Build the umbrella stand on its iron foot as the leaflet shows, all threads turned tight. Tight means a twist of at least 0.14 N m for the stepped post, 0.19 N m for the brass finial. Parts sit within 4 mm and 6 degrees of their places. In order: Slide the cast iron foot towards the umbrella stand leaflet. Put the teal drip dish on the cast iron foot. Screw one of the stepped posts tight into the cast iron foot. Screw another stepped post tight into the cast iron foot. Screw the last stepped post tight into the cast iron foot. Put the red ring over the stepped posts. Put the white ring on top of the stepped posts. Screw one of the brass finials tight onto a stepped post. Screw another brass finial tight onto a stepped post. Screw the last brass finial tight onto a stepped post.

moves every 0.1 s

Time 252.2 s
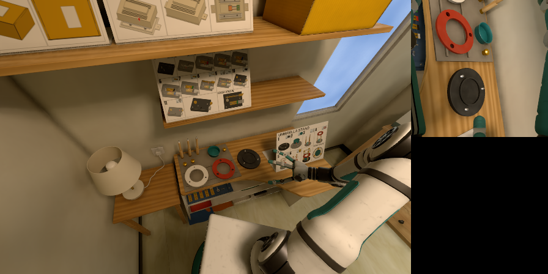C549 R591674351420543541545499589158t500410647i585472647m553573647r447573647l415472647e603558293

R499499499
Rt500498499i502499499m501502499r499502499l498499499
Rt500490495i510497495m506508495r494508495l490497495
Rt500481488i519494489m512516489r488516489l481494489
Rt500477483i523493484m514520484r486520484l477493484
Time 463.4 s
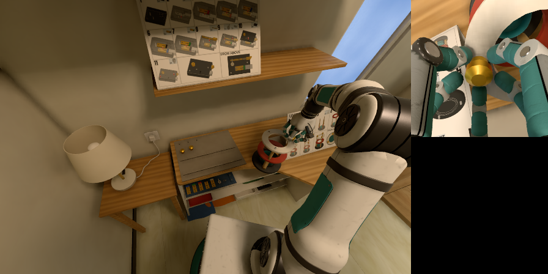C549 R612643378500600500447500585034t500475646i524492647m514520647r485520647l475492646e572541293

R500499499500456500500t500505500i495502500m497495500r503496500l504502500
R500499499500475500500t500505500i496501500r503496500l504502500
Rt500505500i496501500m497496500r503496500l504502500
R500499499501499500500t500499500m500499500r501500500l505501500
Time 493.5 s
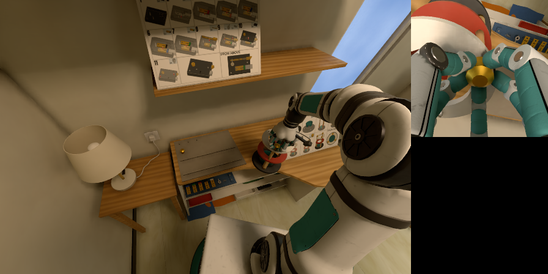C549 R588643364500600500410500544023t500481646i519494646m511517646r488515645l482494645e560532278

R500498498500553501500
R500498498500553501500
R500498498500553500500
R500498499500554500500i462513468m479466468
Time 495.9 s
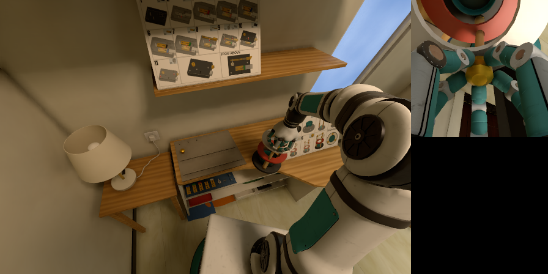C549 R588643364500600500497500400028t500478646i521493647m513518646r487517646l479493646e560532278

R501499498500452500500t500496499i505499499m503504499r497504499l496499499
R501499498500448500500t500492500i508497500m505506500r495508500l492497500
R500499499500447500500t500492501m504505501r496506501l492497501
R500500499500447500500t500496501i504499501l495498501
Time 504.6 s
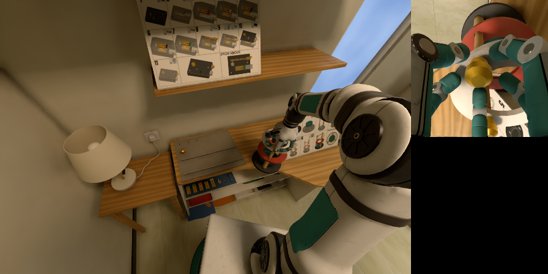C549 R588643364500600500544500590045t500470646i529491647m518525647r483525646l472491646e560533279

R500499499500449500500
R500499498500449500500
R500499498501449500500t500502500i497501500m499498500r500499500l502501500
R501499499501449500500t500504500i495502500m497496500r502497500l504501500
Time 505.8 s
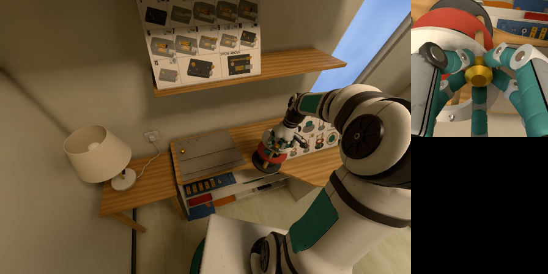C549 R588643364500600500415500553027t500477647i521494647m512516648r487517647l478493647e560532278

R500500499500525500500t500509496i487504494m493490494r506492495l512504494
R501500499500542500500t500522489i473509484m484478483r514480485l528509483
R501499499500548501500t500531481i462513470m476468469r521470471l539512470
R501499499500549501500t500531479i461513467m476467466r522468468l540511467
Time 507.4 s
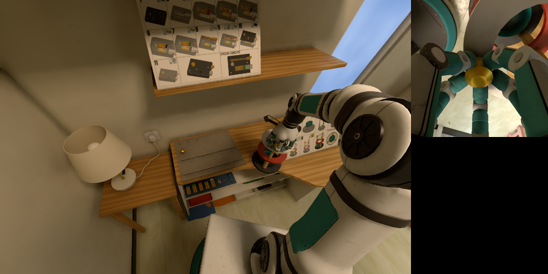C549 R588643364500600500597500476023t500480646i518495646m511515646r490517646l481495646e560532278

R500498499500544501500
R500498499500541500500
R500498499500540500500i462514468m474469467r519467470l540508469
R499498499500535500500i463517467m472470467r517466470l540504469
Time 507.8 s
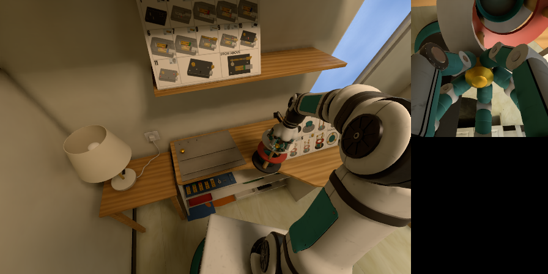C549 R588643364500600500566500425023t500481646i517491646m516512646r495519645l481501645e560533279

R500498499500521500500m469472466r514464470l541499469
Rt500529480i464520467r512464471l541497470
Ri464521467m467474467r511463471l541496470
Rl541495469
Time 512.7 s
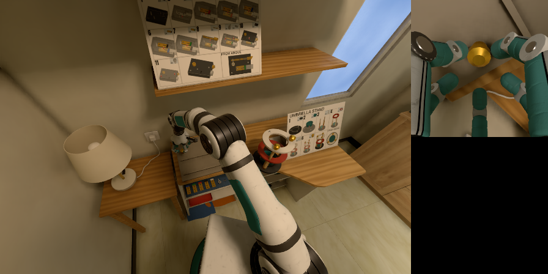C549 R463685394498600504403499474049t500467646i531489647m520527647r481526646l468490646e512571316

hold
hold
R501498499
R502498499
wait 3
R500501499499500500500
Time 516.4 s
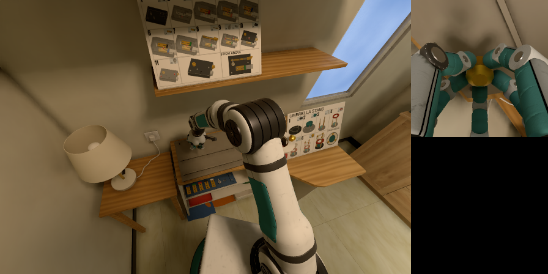C549 R490677394492596526409503459023t500481646i519494646m512516646r489516646l482494646e528551306

R559474497515490500500
R559473498512490497500
R560473498508490494500
R560473498504491492500
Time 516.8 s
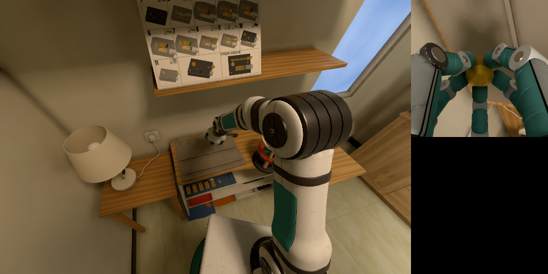C549 R515665394489590542417515446023t500481646i519494646m512516646r489516646l482494646e541540295

R559474498502491490500
R559473498501491490500
R559473498500492490500
R560473498500492489500
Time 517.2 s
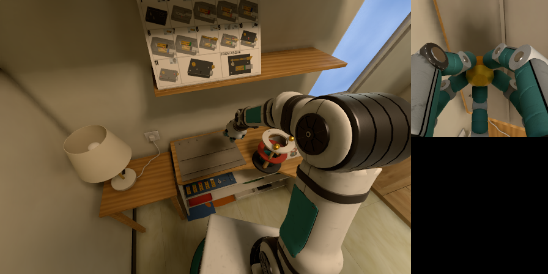C549 R541654393496590543428527437023t500481646i519494646m512516646r489516646l482494646e549535286

R559473499500491489500
R557474499497491491500
R554474499492492493500
R549475500486492495500
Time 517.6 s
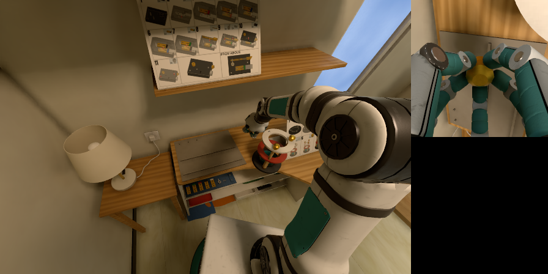C549 R565643393502592538441532426023t500481646i519494646m512516646r489516646l482494646e555533282

R545476501481492497500
R541479502478492499500
R537481501479493501500
R528485500484495501500
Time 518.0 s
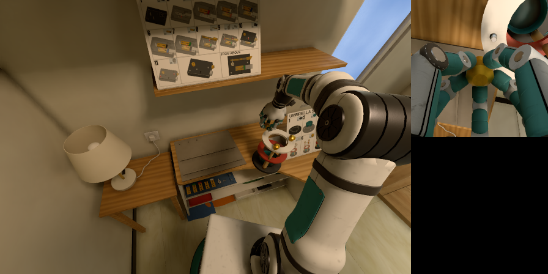C549 R583634393500599510451509413023t500481646i519494646m512516646r489516646l482494646e561538292

R519489499489497500500
R509494499494498500500
R503497499
hold
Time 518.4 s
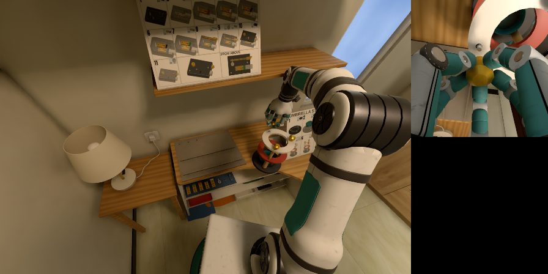C549 R588632393500600500454500411023t500481646i519494646m512516646r489516646l482494646e563541297

hold
hold
hold
R500500499i462511469l537510470
hold
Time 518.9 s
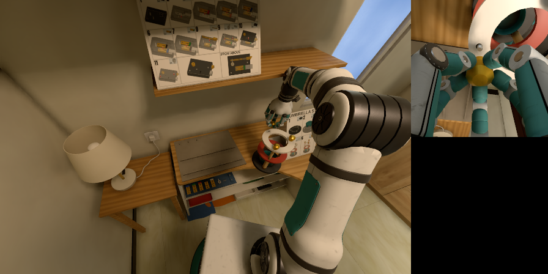C549 R588632393500600500454500411023t500481646i519494646m512516646r489516646l482494646e563542297

R500500499
hold
R501499499
hold
R501501499
R501506499
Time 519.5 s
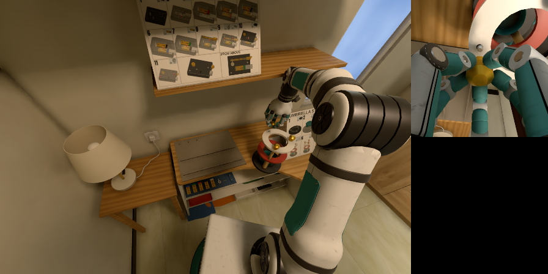C549 R588632393500600500454500411023t500481646i519494646m512516646r489516646l482494646e563542298

R501511498
R501515498
R501514499
R501510499
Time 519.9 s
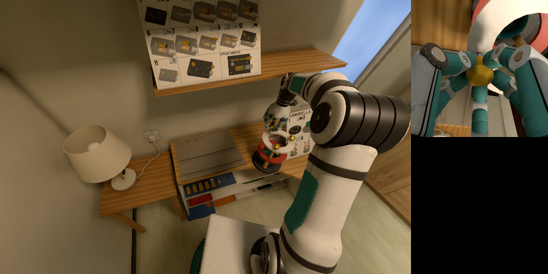C549 R588639393500600500454500411023t500481646i519494646m512516646r489516646l482494646e564543299

R501504499
hold
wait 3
R500499499
R500500498
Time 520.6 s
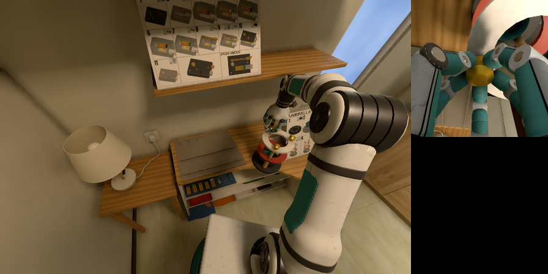C549 R588640393500600500454500411023t500481646i519494646m512516646r489516646l482494646e564543300

R500501498
R500501499
R500502499t501528480i461510468m477467467r523469469
R501502499
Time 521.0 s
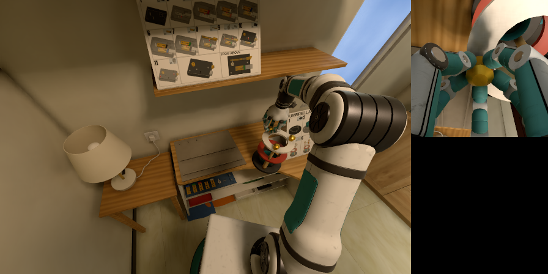C549 R588641393500600500454500411023t500481646i519493646m512515646r489516646l482494646e564543300

R501502498
R501501499
R501501499
hold
hold
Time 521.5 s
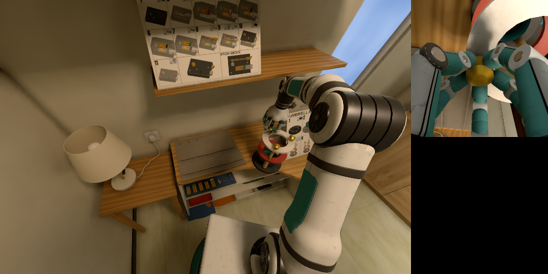C549 R588642393500600500454500411023t500481646i519493646m512515646r489516646l482494646e564543300

R501501499500522500500
R501501499500544500500
R501501499500553500500
R501501499500554501500
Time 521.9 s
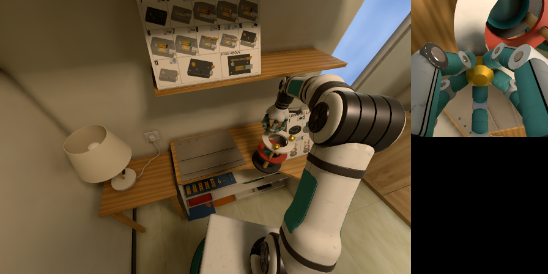C549 R588642393500600500411500454023t500481646i519493646m512515646r489516646l482494646e564543300

R501501499500553501500
R501501499500553500500
R501501499500553500500
R501500499500554500500
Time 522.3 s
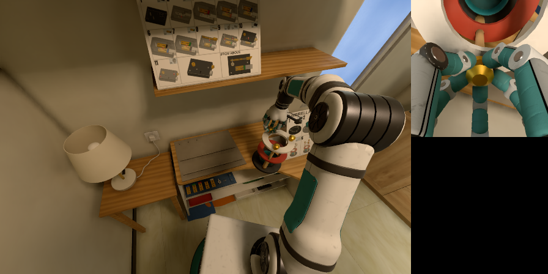C549 R588642393500600500405500531023t500481646i519493646m512515646r490516646l482494646e564544301

R501500499500554500500
R500500499501553500500
R500500498501553500500t501529480i462512468m476468467r522468469l537509470
R500500499500553500500
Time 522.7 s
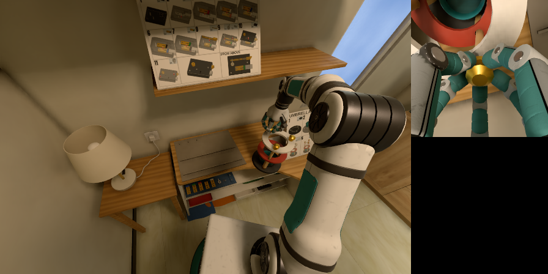C549 R588642393500600500457500590023t500481646i519493646m512515646r489516646l482494646e564543300

R501500499500553500500
R501500499501553500500
R501500499501552500500
R500500499500552500500
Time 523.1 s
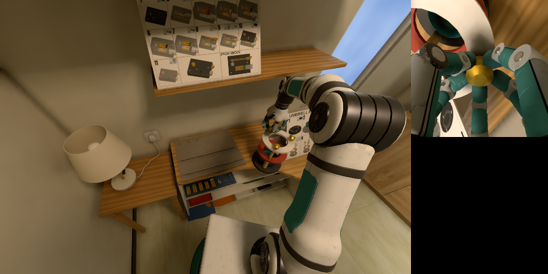C549 R588642393500600500534500594023t500481646i519494646m512515646r489515646l482494646e564543300

R500500499500553500500
R500500499501553500500
R501500499501553500500
R501500499500553500500
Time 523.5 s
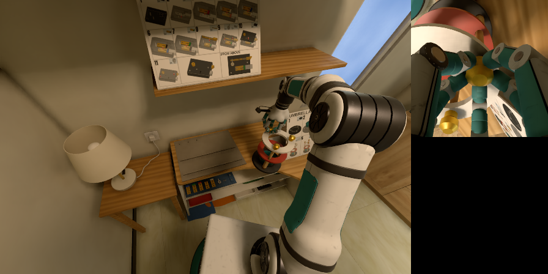C549 R588642393500600500591500541023t500481646i519494646m512515646r489515646l482494646e564543300

R500500499500552500500
R500500499500552500500
R501500499500553500500
R501500499500553500500
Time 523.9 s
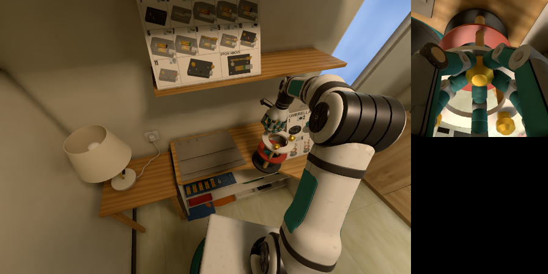C549 R588642393500600500593500464023t500481646i519494646m512516646r489515646l482494646e564543300

R500500499500553500500
R500500499500553500500
R501500499500552500500t501526483i465510473m479470472r521471473l534509474
R501500499500552500500t500513493i482505490m489485489r511485490l517505490
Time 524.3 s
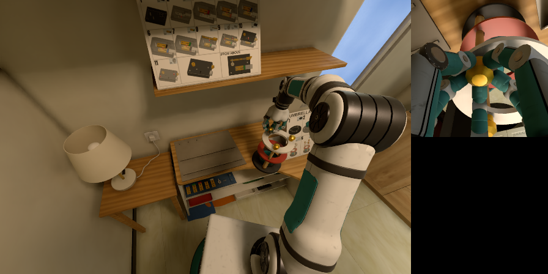C549 R588642393500600500540500408023t500481646i519494646m512516646r489516646l482494646e564543300

R501500499500553500500t500499500i499500500m499500500r500499500l501500500
R501500499500539500500i501500500m500501500r499500500l500499500
R500499499500517500500l500500499
R500499499500490500500t500500499i500500499m500500499r500500499l500500499
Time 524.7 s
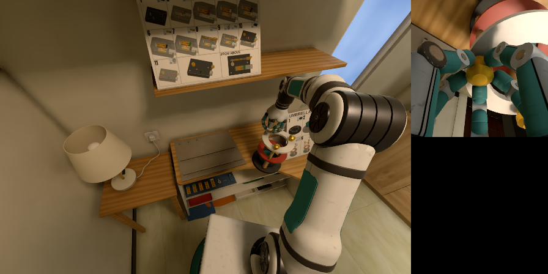C549 R588642393500600500498500400027t500478646i521493646m513518647r487517647l480493646e564543300

R500500499500465500500t500499499i501500499m501501499r500501499l499499499
R501499499500451500500t500494500i505498500m503504500r497505500l495498500
R501499499500447500500t500491500i508497500m506507500r495508500l491497500
R501499498500447500500t500493500m504506500r495506500l493498500
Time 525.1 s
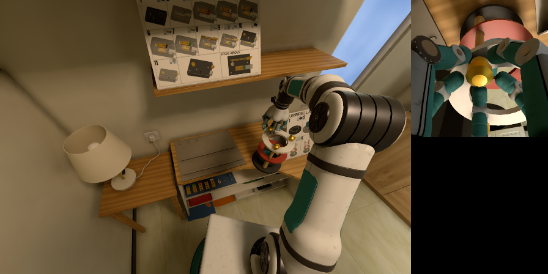C549 R588642393500600500565500424040t500471646i526491646m517523646r484523646l474491646e564543300

R500499498500447500500t500497500i504499500m502503500r498503500l496499500
R500499499500448500500t500500501l499500501
R501499499500448500500
R501499499500447500500
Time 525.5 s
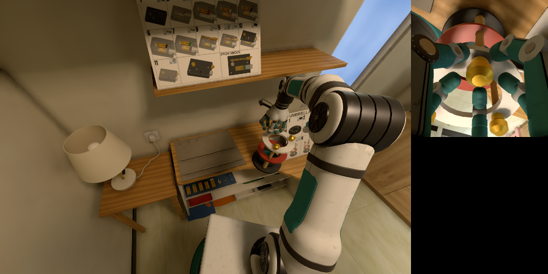C549 R588642393500600500600500493044t500470647i529491646m518524646r483524646l472490647e564543300

R501499499500447500500
R500499499500448500500
R500499498500448500500
R501499498500447500500
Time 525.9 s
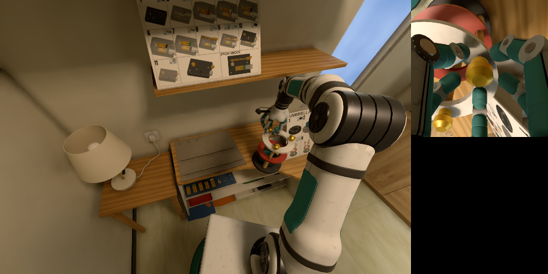C549 R588642393500600500575500566044t500470647i529491646m518524646r483524646l472491647e564543300

R501499499500447501500
R501499499500448501500
R501499499500448500500
R500499499500447500500
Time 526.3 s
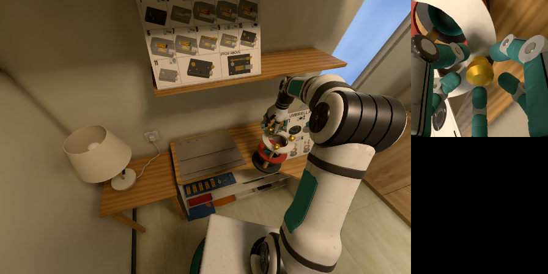C549 R588642393500600500505500600044t500470647i529491646m518524646r483524646l472491647e564543300

R500499499500447500500
R500500499500448500500
R501499499500448500500
R501499499500447500500
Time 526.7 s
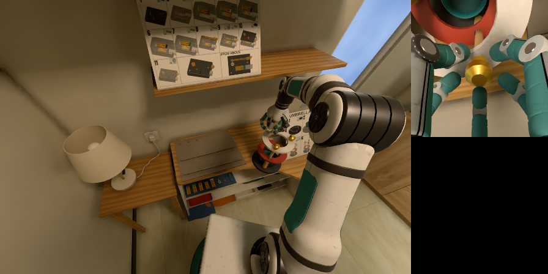C549 R588642393500600500433500574044t500470647i529491646m518524646r483524646l472491647e564543300

R501499498500447500500
R500499498501448500500
R500499499501448500500
R500499499500447500500
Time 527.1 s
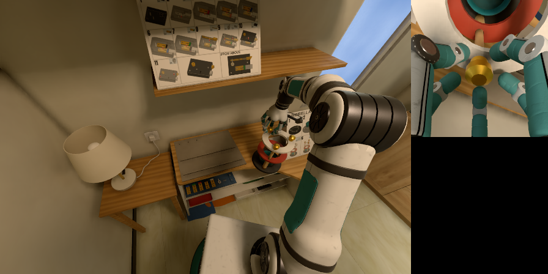C549 R588642393500600500400500504044t500470647i529491646m518524646r483524646l472491647e564543300

R501499499500447500500t500504500i498500501m499498501r501498501l503501500
R501499499500447500500t500505500i496501501m498497501r502497501l505502500
R501499498500448500500t500505500i496501500m497496500r503496500l505502500
R500499499500448500500t500505500i495502500m496495500r503495500l505502500
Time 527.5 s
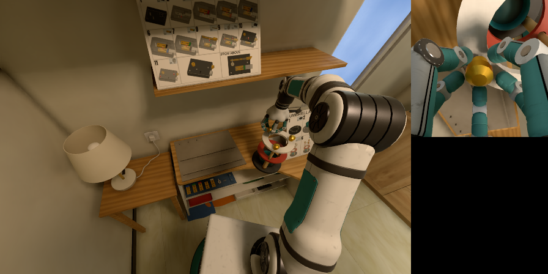C549 R588642393500600500427500431035t500475647i526491647m515521647r485521647l476492647e564543300

R500499499500454500500t500505500i495502500m497495500r503495500l505502500
R500499499500474500500t500505500i495502500m497495500r503495500l505502500
R501499498501492500500i494502500m496495500r504495500l505502500
Rt500500499i494502499m499499499r504495499l501500499
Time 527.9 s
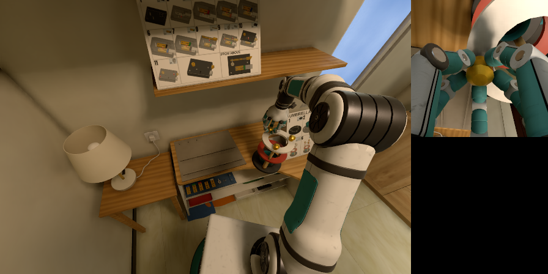C549 R588642393500600500454500411027t500479648i521493648m513518648r487517648l480493648e564543300

R501500498500500500500t500509496i489503495m493490494r508490494l512504494
R500500499500507500500t500521488i475508483m484477482r517478482l527509482
R500499499500526500500t500531479i463512469m477468469r524469468l538513468
R501499499500544500500t500531478i462513467m476467467r524467466l539512466
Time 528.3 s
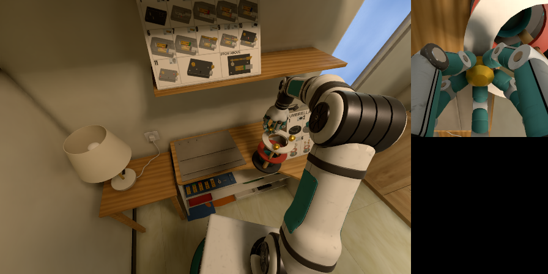C549 R588642393500600500433500426023t500481646i519493646m512516646r490516646l482495646e564543300

R501498499500552500500t500530479r522467467l538511468
R501498498500553500500m475468468
R500498498500553500500
R500498498500553500500l538510468
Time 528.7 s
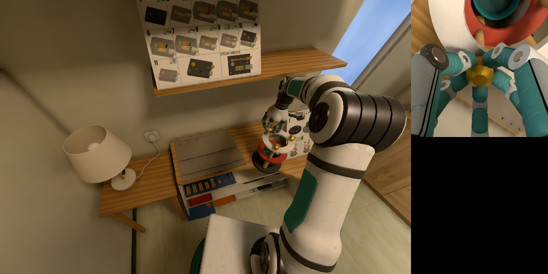C549 R588642393500600500400500497023t500481646i519493646m512516646r489516646l482495646e564543300

R500498499500552500500
R500498499501552500500
R500498499501553500500
R500498499500553500500
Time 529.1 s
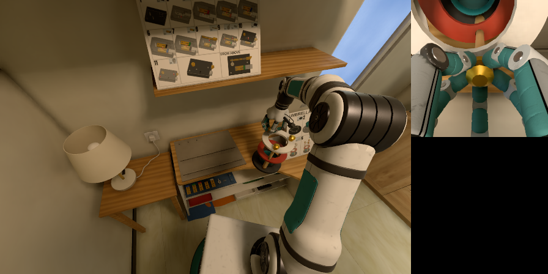C549 R588642393500600500428500569023t500481646i519493646m512516646r489516646l482495646e564543300

R500498499500553500500
R500498499500553500500
R500498499501552500500
R500498499501552500500
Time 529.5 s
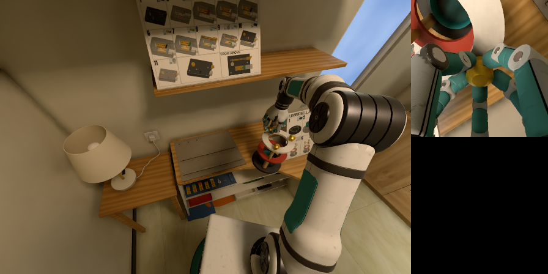C549 R588642393500600500498500600023t500481646i519493646m512516646r489516646l482495646e564543300

R500498499500553500500
R500498499500553501500i463514468m475469469r521466467l538510469
R500498499500553500500
R500498499500553500500
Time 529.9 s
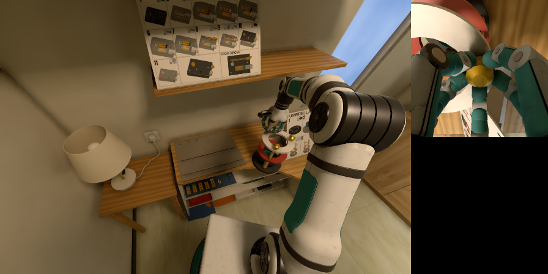C549 R588642393500600499570500571023t500481646i519494646m512516646r489515646l482494646e564543300

R500498499500552500500
R500497499501552500500
R500497499501553500500
R500497499500553500500
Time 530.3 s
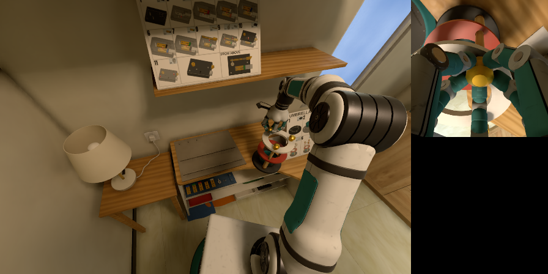C549 R588642392500600500600500500023t500481646i519494646m512516646r489516646l482494646e564543300

R500497499500553500500
R500497499500553500500
R501497499500552500500
R501497499500552500500
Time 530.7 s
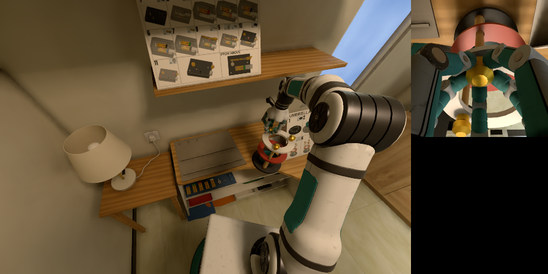C549 R588642392500600500570500429023t500481646i519494646m512516646r489515646l482494646e564543300

R501497499500553500500t500524485i469512476m479473477r518471475l533508477
R500497499500553500500t500510495i487505493m491489493r508487493l514503493
R500497499500551500500t500499500i499500500m500500501r500500501l501500500
R500498499500535500500i501500500m500500499r500500499l500500499
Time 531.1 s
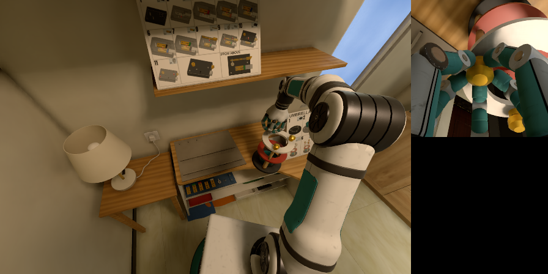C549 R588642393500600500502500400026t500479647i520493647m513517647r488517648l480494647e564543300

R501499499500512500500m500500499r500500499l500500499
R501500499500484500500t500500499i500500499m500500499r500500499l500500499
R501500498500461500500t500498499i501500499m500501499r499501499l498499499
R500499498501450500500t500493499i506498499m503505499r496505499l494498499
